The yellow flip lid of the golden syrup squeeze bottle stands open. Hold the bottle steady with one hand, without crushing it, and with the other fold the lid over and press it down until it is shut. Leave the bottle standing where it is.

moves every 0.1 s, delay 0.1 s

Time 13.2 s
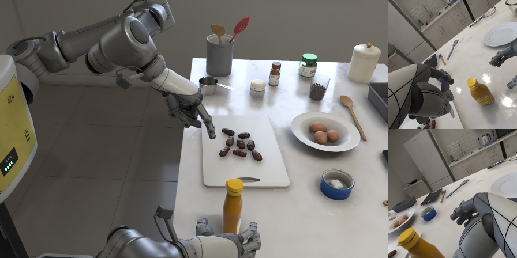C537 R521653372522547586597500476089t510499634i525604635m507603635r489604631e416671296 L496617410501600500400501504000t527415602i531382632m506457571r489459564e471581500

hold
hold
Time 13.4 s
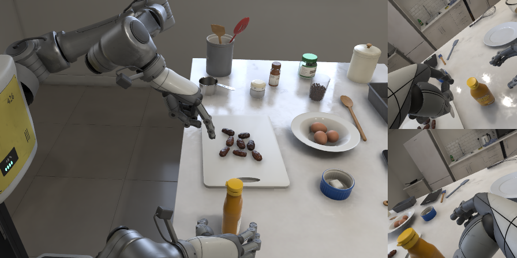C537 R521653372522547586597500476089t510499634i525604635m507603635r489604631e416671296 L495617410500600500400500504000t527415602i531382632m506457571r489459564e471581500

hold
hold
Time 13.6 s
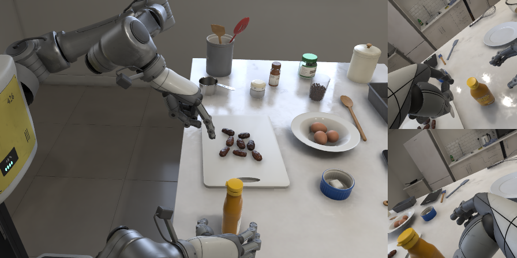C537 R521653372522547586597500476089t510499634i525604635m507603635r489604631e416671296 L496617410500600500400500504000t527415602i531382632m506457571r489459564e471581500

hold
hold
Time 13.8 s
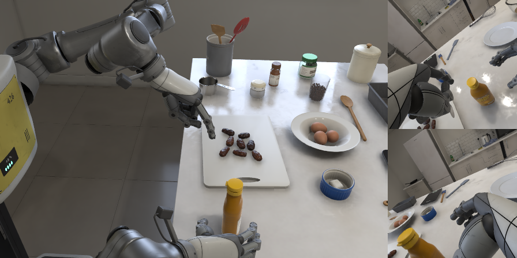C537 R521653372522547586597500476089t510499634i525604635m507603635r489604631e416671296 L495617410500600500400500504000t527415602i531382632m506457571r489459564e471581500

hold
hold
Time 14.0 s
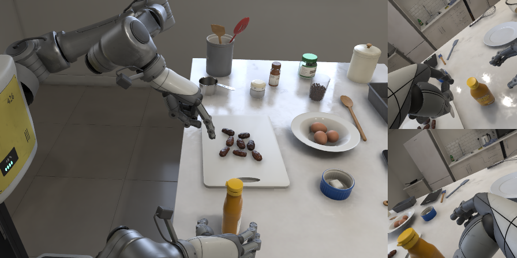C537 R521653372522547586597500476089t510499634i525604635m507603635r489604631e416671296 L496617410500600500400500504000t527415602i531382632m506457571r489459564e471581500

hold
hold
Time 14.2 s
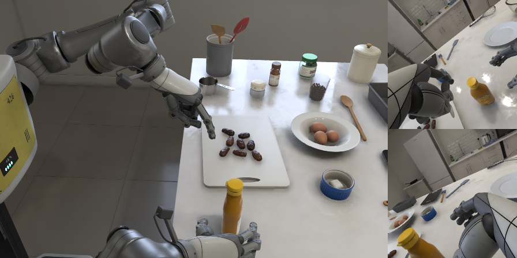C537 R521653372522547586597500476089t510499634i525604635m507603635r489604631e416671296 L496617410500600500400500504000t527415602i531382632m506457571r489459564e471581500

hold
hold
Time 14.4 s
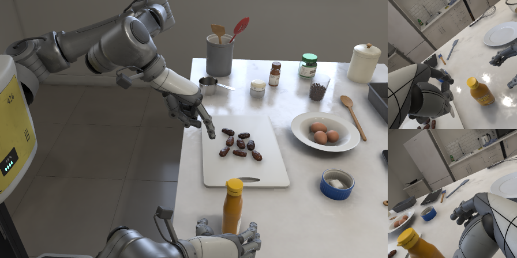C537 R521653372522547586597500476089t510499634i525604635m507603635r489604631e416671296 L496617410500600500400500504000t527415602i531382632m506457571r489459564e471581500

hold
hold
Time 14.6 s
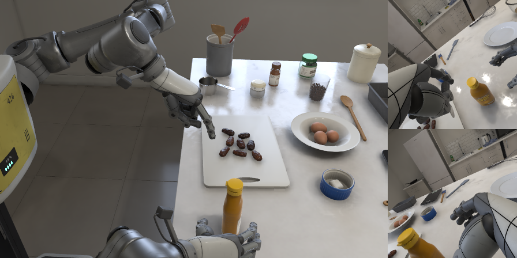C537 R521653372522547586597500476089t510499634i525604635m507603635r489604631e416671296 L496617410500600500400500504000t527415602i531382632m506457571r489459564e471581500

hold
hold
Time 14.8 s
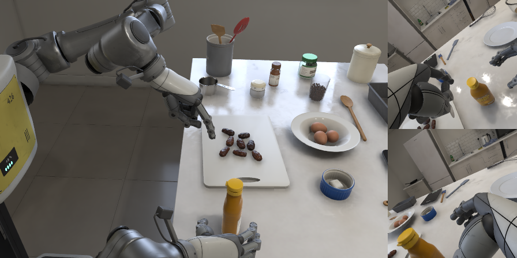C537 R521653372522547586597500476089t510499634i525604635m507603635r489604631e416671296 L496617410500600500400500504000t527415602i531382632m506457571r489459564e471581500

hold
hold
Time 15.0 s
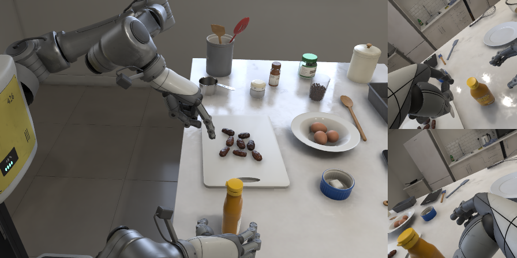C537 R521653372522547586597500476089t510499634i525604635m507603635r489604631e416671296 L496617410500600500400500504000t527415602i531382632m506457571r489459564e471581500

hold
hold
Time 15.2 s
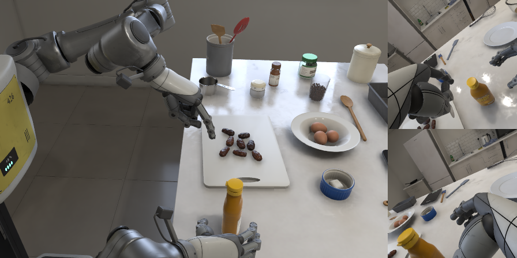C537 R521653372522547586597500476089t510499634i525604635m507603635r489604631e416671296 L496617410500600500400500504000t527415602i531382632m506457571r489459564e471581500

hold
hold
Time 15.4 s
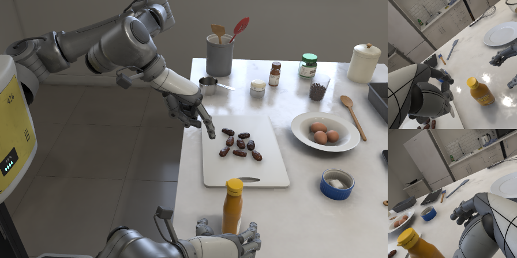C537 R521653372522547586597500476089t510499634i525604635m507603635r489604631e416671296 L496617410500600500400500504000t527415602i531382632m506457571r489459564e471581500

hold
hold
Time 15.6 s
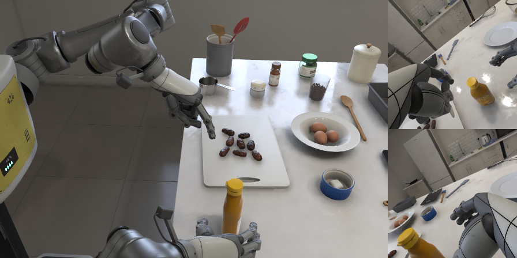C537 R521653372522547586597500476089t510499634i525604635m507603635r489604631e416671296 L496617410500600500400500504000t527415602i531382632m506457571r489459564e471581500

hold
hold
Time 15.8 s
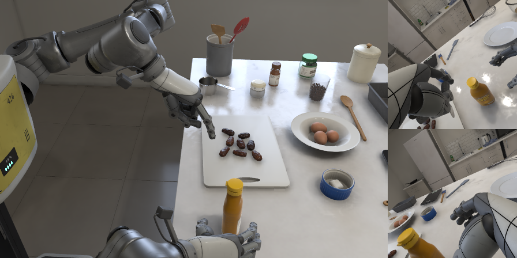C537 R521653372522547586597500476089t510499634i525604635m507603635r489604631e416671296 L496617410500600500400500504000t527415602i531382632m506457571r489459564e471581500

hold
hold
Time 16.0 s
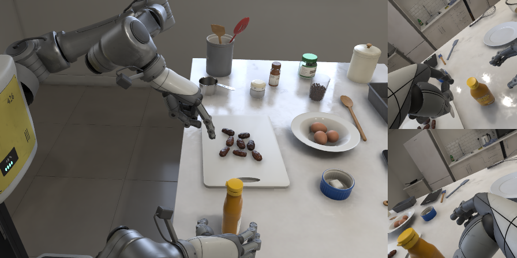C537 R521653372522547586597500476089t510499634i525604635m507603635r489604631e416671296 L496617410500600500400500504000t527415602i531382632m506457571r489459564e471581500

hold
hold
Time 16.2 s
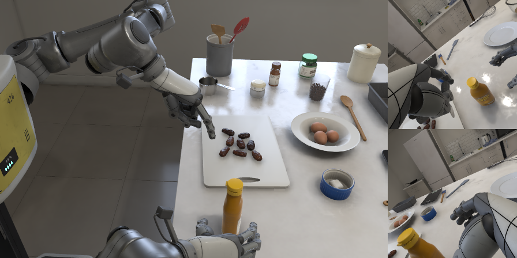C537 R521653372522547586597500476089t510499634i525604635m507603635r489604631e416671296 L496617410500600500400500504000t527415602i531382632m506457571r489459564e471581500

hold
hold
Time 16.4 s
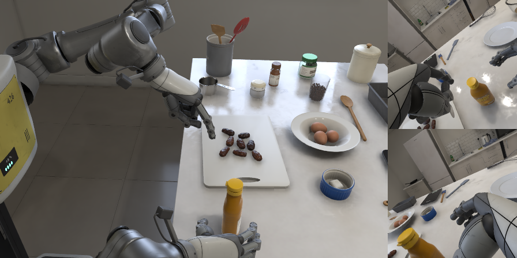C537 R521653372522547586597500476089t510499634i525604635m507603635r489604631e416671296 L496617410500600500400500504000t527415602i531382632m506457571r489459564e471581500

hold
hold
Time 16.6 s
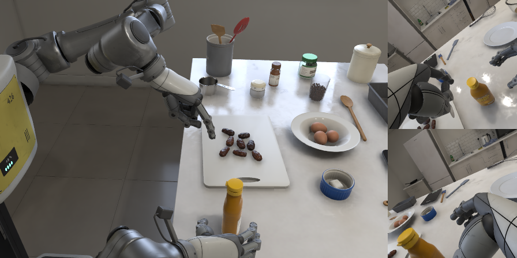C537 R521653372522547586597500476089t510499634i525604635m507603635r489604631e416671296 L496617410500600500400500504000t527415602i531382632m506457571r489459564e471581500

hold
hold
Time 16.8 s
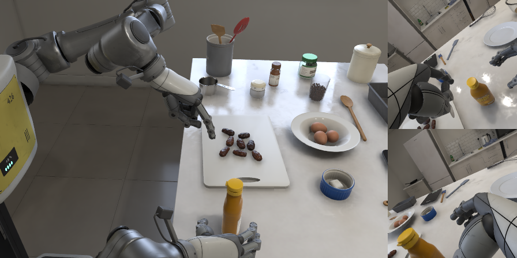C537 R521653372522547586597500476089t510499634i525604635m507603635r489604631e416671296 L496617410500600500400500504000t527415602i531382632m506457571r489459564e471581500

hold
hold
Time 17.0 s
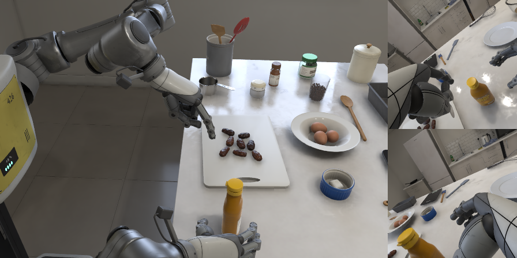C537 R521653372522547586597500476089t510499634i525604635m507603635r489604631e416671296 L496617410500600500400500504000t527415602i531382632m506457571r489459564e471581500

done
